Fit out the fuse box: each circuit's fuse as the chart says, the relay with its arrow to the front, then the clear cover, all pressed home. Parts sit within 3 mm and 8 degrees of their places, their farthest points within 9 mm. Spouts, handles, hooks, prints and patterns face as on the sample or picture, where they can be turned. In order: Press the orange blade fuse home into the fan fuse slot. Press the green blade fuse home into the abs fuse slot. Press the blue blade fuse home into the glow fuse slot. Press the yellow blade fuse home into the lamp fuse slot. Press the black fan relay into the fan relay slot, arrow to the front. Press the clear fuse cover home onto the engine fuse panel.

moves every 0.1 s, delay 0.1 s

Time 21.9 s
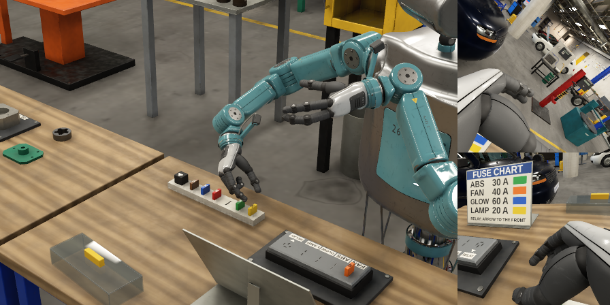C528 R508738638559565452437500423024t515520625i515574625m506543574e539698735 L531648583407510536535485593096t515512623i521394624m504394625e607686539

R486521515
R494524507
R498522502
R500516500
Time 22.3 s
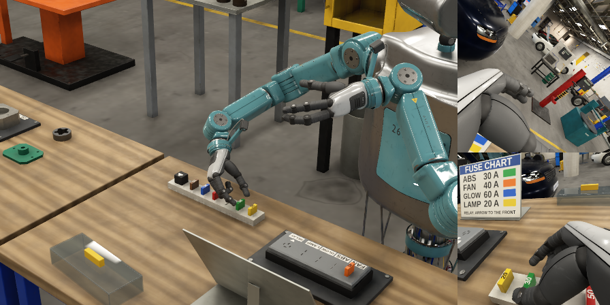C528 R502746645560564452437500422024t515520625i515574625m506543574e541703733 L531648583407510536535485593096t515512623i521394624m504394625e607686539

hold
R500502500
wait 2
Rt500506500i500495500
hold
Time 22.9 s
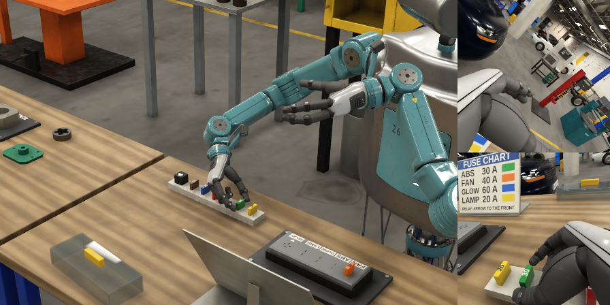C528 R502749644560564452437500422024t515520625i515574625m506543574e541705732 L531648583407510536535485593096t515512623i521394624m504394625e607686539

Ri500495500
Rt500505500i500495500
Rt500505500i500495500
Rt499500500i500495500
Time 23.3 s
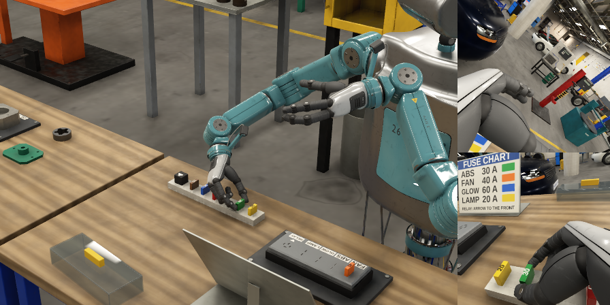C528 R502749644560564452437500422015t515526625i516568626m506543574e541705732 L531648583407510536535485593096t515512623i521394624m504394625e607686539

R500500500t500506499i500494499
R500499500t501519494i502482494m500500497
R500493500t503531488i504472488
R500484500t504534486i506469486m500500497
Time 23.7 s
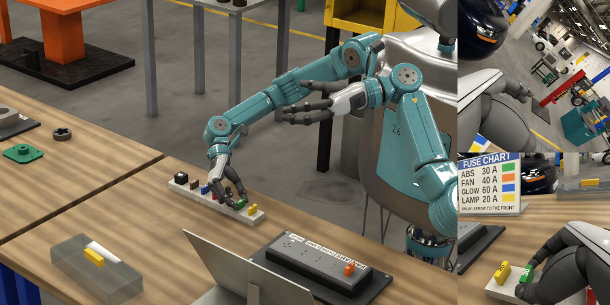C528 R502749644560564452437500422013t515527625i515566626m506543574e541705732 L531648583407510536535485593096t515512623i521394624m504394625e607686539

R501473500t504534486i506468486m500500497
R503466496m500500497
R513467481m500500497
R525474465m500500497e491488500
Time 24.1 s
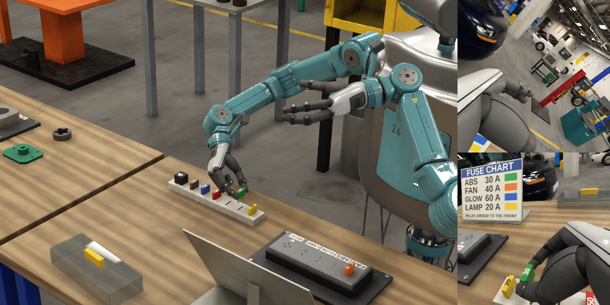C528 R503739644560564452437500422011t515528624i515565625m506543570e540700735 L531648583407510536535485593096t515512623i521394624m504394625e607686539

R534485454
R537493449m500500497
R538498447
R538499446m500500497
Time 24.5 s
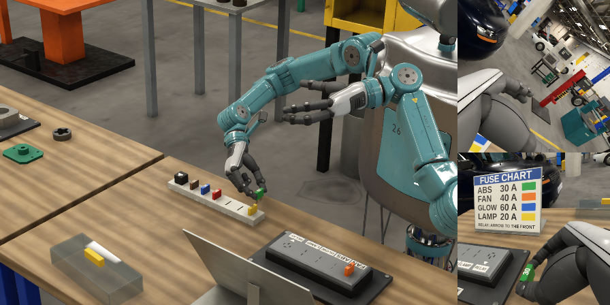C528 R518731624560564453438501422011t515528624i515565625m506544566e535701729 L531648583407510536535485593096t515512623i521394624m504394625e607686539

R538499446
R538498446
R538499447m500501499e506536450
R537499447500501501500
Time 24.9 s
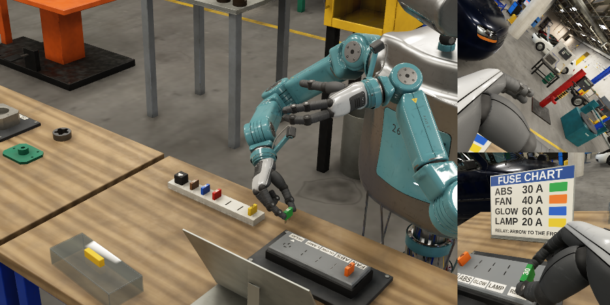C528 R534731601560564452438500422011t515528624i515565625m506544564e535714711 L531648583407510536535485593096t515512623i521394624m504394625e607686539

R536499448
R535499450
R529504460
R521510471
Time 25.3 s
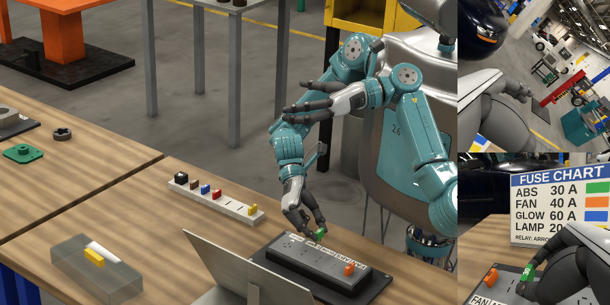C528 R548731581560565452437500422012t515528624i515565625m506544563e539723693 L531648583407510536535485593096t515512623i521394624m504394625e607686539

R511515485
R504517495
R500513500
hold
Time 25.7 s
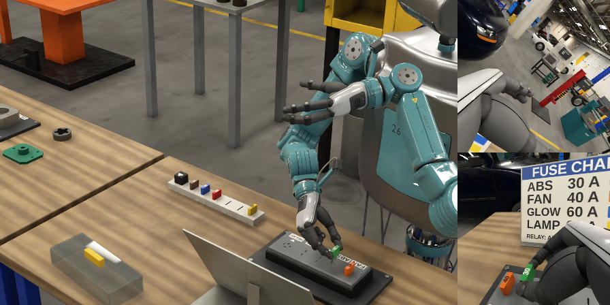C528 R554736573559565452437500422012t515528624i515565625m506544563e544726686 L531648583407510536535485593096t515512623i521394624m504394625e607686539

hold
R500500500
hold
R500501500
R501504500500499501500
R501506500
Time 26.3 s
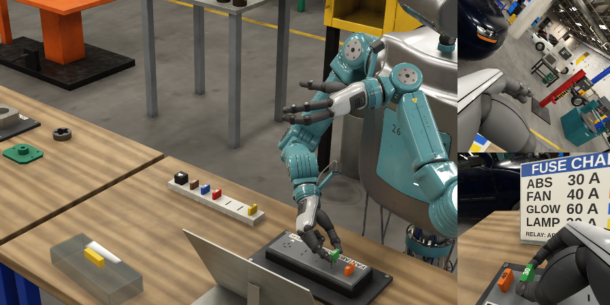C528 R554738573559565452437500422012t515528624i515565625m506544563e544727686 L531648583407510536535485593096t515512623i521394624m504394625e607686539

R500506500
R500506501
R500506502499500501500
R500507502
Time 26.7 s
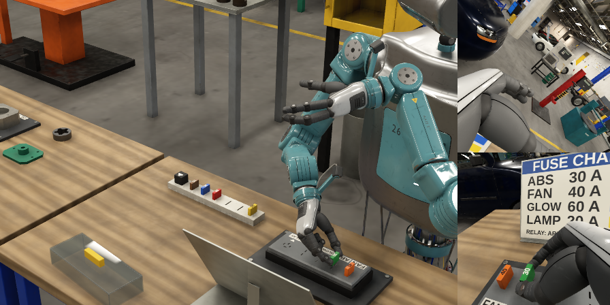C528 R554740574559565452438499422012t516528624i515565625m506544563e545727687 L531648583407510536535485593096t515512623i521394624m504394625e607686539

R500508501t502533487m500501499
R500509501
hold
hold
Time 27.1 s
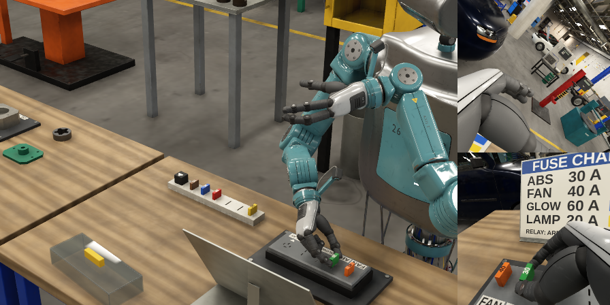C528 R554741574559565451438497422012t517528624i515565625m506545562e545727688 L531648583407510536535485593096t515512623i521394624m504394625e607686539

hold
R501502500t500517495i503483495
R501499499t500501500i500499500
R501498499t500499500i500501500
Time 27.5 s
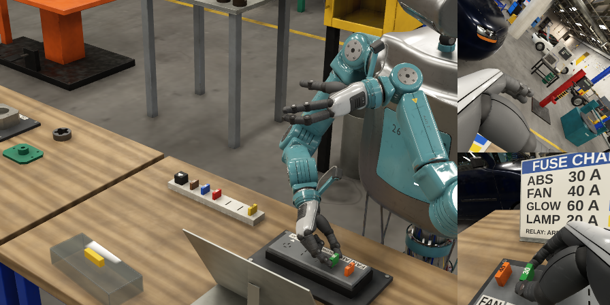C528 R554741574559565452438498422013t516528624i515566626m506545562e545727687 L531648583407510536535485593096t515512623i521394624m504394625e607686539

Rt501499500i500501500
Rt500498500i500501500
R500498500i500502500
R500493500t500492499i500507499m500499504
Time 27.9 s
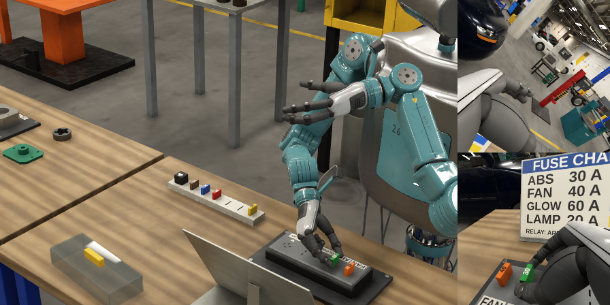C528 R554740574558565452438498422017t516525625i515568626m506545562e545727687 L531648583407510536535485593096t515512623i521394624m504394625e607686539

R500487501t499494500i500507500m500499506
R505487507i500504500
R509491514m500500506
R509499514m500500506
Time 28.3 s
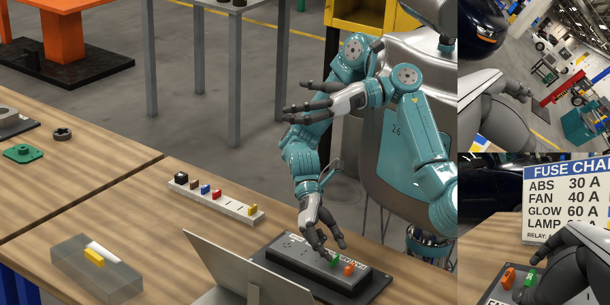C528 R556736577558565452438498422025t515519625i515575626m506544569e545727689 L531648583407510536535485593096t515512623i521394624m504394625e607686539

R507506509
R504510505t500501500m500499503
R501513503500500500500i500499500
R500516503m500500501
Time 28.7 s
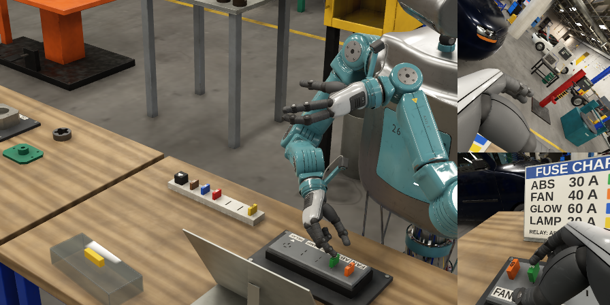C528 R558737579558565451438497422025t515519625i516575626m506544573e546728692 L531648583407510536535485593096t515512623i521394624m504394625e607686539

R500519503
R500521504
R500523505i498496499
R500522504i497495499
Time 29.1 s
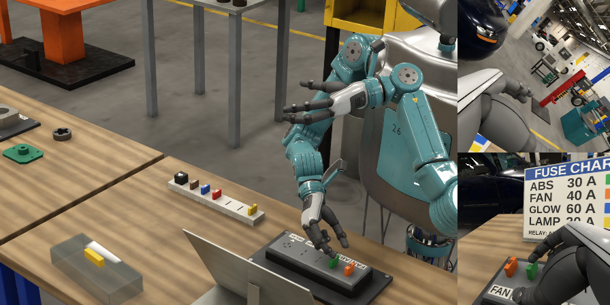C528 R557739580558563448437493422025t515520625i519576626m506544574e547728695 L531648583407510536535485593096t515512623i521394624m504394625e607686539

R500520503i496495499
Ri494494500
hold
Ri493494500
Ri493493499
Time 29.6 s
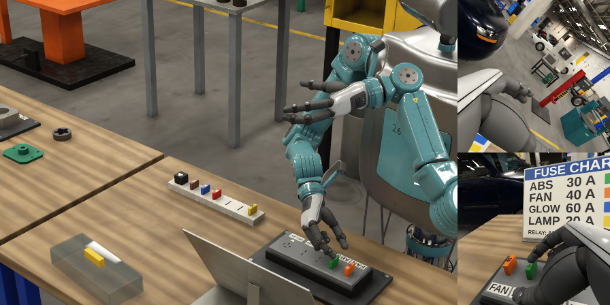C528 R557739580558563447438492422025t515520625i520576626m506544574e547728695 L531648583407510536535485593096t515512623i521394624m504394625e607686539

R501519503i493493499
R501513503i493493499
R500502503i493492498
R495490508i493491498
R487477515505500499500i495491498
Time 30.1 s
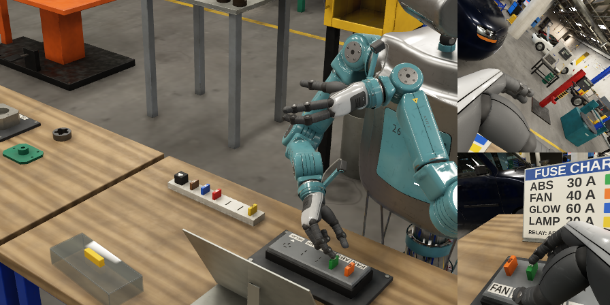C528 R557738580558564449438494422025t515520625i515575626m506544574e547728695 L531648583407510536535485593096t515512623i521394624m504394625e607686539

R477473525503500500500i499500500
R466488537503500501500i500504500
R459500544502500501500
R456504546502500501500i501503500
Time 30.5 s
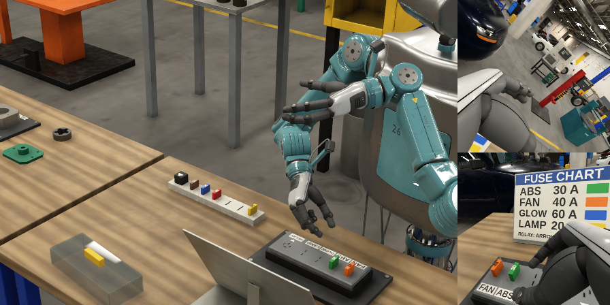C528 R546731593557567453437498422023t515520625i514571625m506544574e537718708 L531648583407510536535485593096t515512623i521394624m504394625e607686539

R456504546502500502500
R457505546502500502500
R457505546502500502500i500501500
R457505546502500501500
